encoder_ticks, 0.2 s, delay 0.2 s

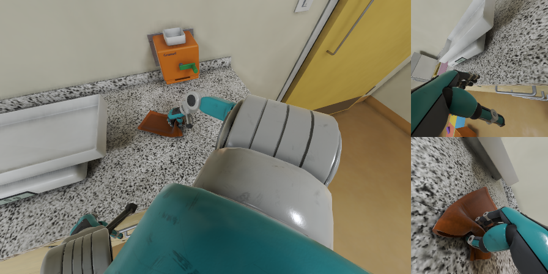R joints -1 47 2 75 79 -44 -47, 318 -336 13, 10 3 -100, 94 31 10, 13, tips 10 18 83, 14 41 83, 3 41 83, -9 39 81, -19 38 72. L joints 10 11 -48 131 -15 -103 44, 254 19 100, 0 0 -100, -100 0 0, 63, tips 10 8 81, 14 -69 82, 3 -70 83, -8 -70 80, -19 -69 68. Torso joints 498. Camera 54 -65 477, 24 -49 -84, -90 -44 0
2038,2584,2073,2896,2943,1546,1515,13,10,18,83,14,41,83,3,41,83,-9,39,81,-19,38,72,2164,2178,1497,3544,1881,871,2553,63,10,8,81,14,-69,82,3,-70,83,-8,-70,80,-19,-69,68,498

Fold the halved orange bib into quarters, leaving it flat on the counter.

2044,2585,2069,2899,2936,1544,1526,0,10,27,82,14,30,82,3,32,83,-8,29,80,-18,31,72,2164,2177,1496,3543,1881,870,2553,63,10,8,81,14,-69,82,3,-70,83,-8,-70,80,-19,-69,68,498
